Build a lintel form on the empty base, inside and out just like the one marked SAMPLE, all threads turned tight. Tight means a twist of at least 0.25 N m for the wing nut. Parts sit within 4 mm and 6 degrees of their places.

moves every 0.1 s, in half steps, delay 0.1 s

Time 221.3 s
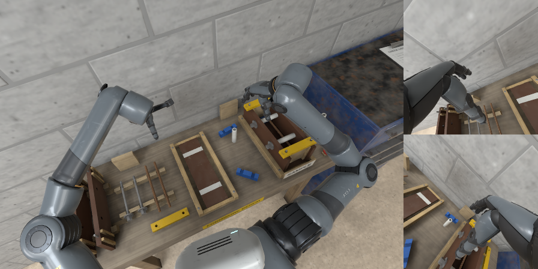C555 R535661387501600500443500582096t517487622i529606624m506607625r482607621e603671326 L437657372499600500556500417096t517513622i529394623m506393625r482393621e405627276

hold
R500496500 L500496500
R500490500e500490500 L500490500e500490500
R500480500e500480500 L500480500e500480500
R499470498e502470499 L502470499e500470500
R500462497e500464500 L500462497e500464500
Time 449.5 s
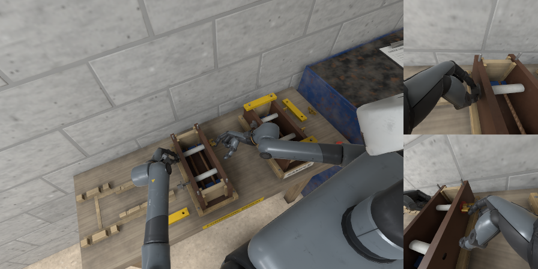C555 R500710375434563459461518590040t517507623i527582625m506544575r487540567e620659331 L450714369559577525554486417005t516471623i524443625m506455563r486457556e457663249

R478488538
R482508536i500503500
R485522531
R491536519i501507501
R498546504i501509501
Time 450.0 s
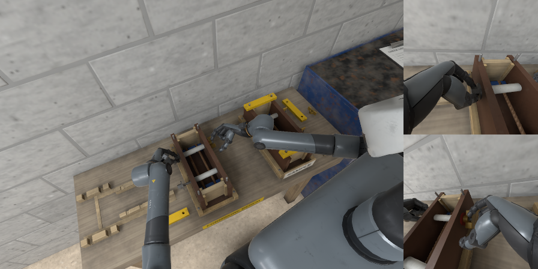C555 R496711383434563459460516590036t517507624i526576624m506544575r487540567e615658338 L451714369559577526554487417006t517471623i524443625m506455563r486457556e458663249

R506548488i501512501
R511536477i501505500
R509520481i500502500
Ri500499500
Ri500497500
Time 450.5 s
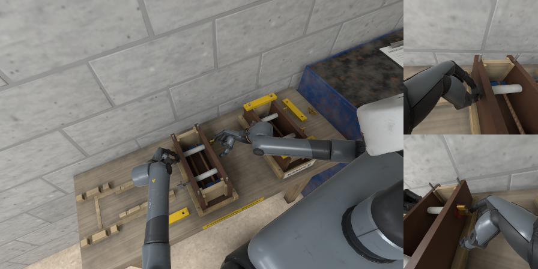C555 R497719380434563459460516590044t517507623i528590625m506544575r487540567e614661335 L451714369559577525554487417005t517471623i524443625m506455563r486457556e457663249

Ri500496500
Ri500495500
Ri500495500
R504500495i500494500
R510498480
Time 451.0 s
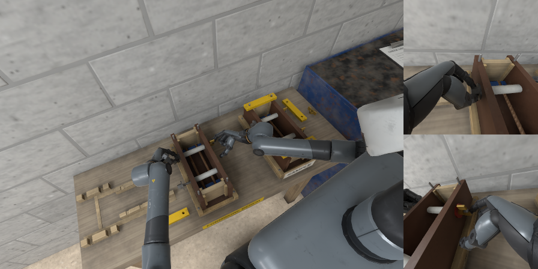C555 R497719380434563459460517590042t517507624i527588625m506544575r487540567e614661334 L451714369559577525554487417005t516471623i524443625m506455563r486457556e458663249

R515494467i500495500
R514482465i500494500
R511470472
R505460486i499494500
R497456500
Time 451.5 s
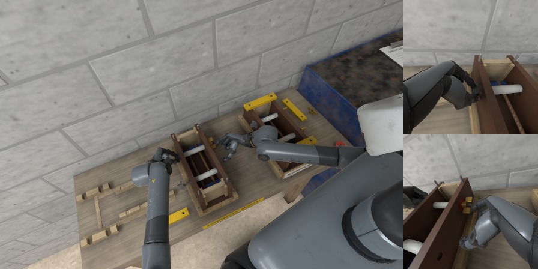C555 R501715373434563459461517590041t517507624i527584625m506544575r487540567e620661328 L450714369559577525554486417005t516471623i524443625m506455563r486457556e457663249

R488460514
R485468523
R484478529i500502501
R486492528i500504501
R486500525i501506501
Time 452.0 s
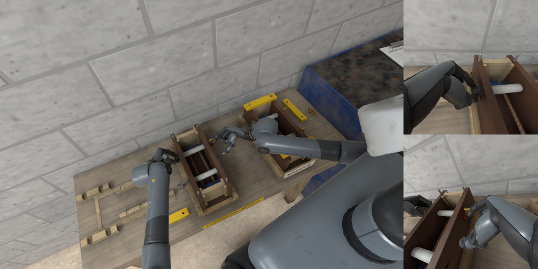C555 R498707378434563459460517590038t517507624i526579625m506544575r487540567e618659334 L450714369559577525554487417005t516471623i524443625m506455563r486457556e458663249

R488508521i501507500
R491512519i501509500
R492516516i501512499
R493518515i501514499
R495522511i502517500e491496512
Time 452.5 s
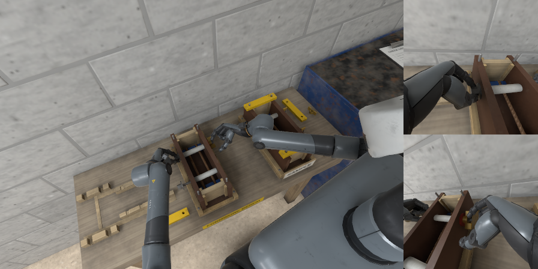C555 R496709383433562459460516590035t517507624i526574624m506544575r487540567e615659337 L451714369559577526554487417005t517470623i524442625m506455563r486457556e458663249

R499526508i502521500e492498509
R499528506i502523500
R499524506i503526500
Ri503528499
Ri503530499 Lt506470488i497533482
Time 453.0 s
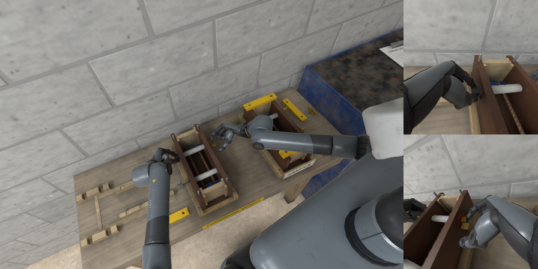C555 R496711383433562460459515590035t517507624i526574624m506544575r487540567e614658338 L451713369558577526554487417005t517470623i524442625m506455563r486457556e458663249

Ri503532498
Ri503534497
Ri504535496
R498520507t500501500i504536496
R499516506495500494500t500498500i504540494
